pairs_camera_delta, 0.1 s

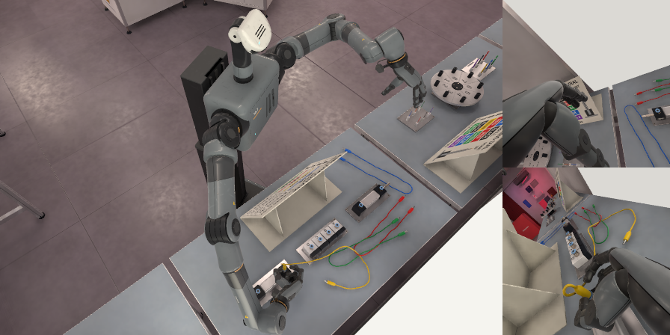R 127 371 1241, -23 -56 80, 96 1 28, 12, tips 17 26 108, 26 66 109, 6 44 74, -13 40 66. L 544 -254 1216, 4 54 84, -88 -38 28, 96, tips 17 13 122, 29 -106 123, 6 -107 125, -18 -107 121. Base. Camera 1314, -4 -54 -84

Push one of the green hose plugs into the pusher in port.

R: position x=+0 y=+3 z=-9 grip=-1 thumb thumb_x=+0 thumb_y=+0 thumb_z=+0 index index_x=+0 index_y=+0 index_z=+0 middle middle_x=+0 middle_y=+0 middle_z=-1 ring ring_x=+0 ring_y=+0 ring_z=+0 | L: position x=+0 y=+0 z=+0 | base forward=+0 left=+0 turn_left=+0.0
